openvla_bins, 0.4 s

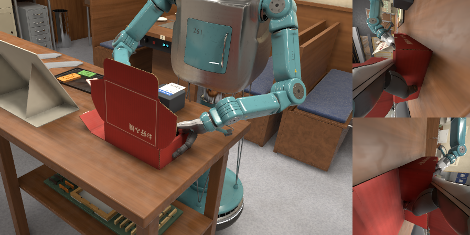R -197 40 1160, -45 88 -18, 85 35 -40, 0, tips 18 38 124, 21 49 125, 4 49 124. L -9 114 1034, -48 87 -9, 79 39 -48, 8, tips 15 -41 123, 21 -64 124, 5 -64 125. Base. Camera 630, 6 -87 -48

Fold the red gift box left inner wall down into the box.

128 128 128 128 128 128 1 128 128 128 128 128 128 128 128 128 127 129 128 128 128 128 0 129 121 123 127 133 126 128 130 127 128 128 128
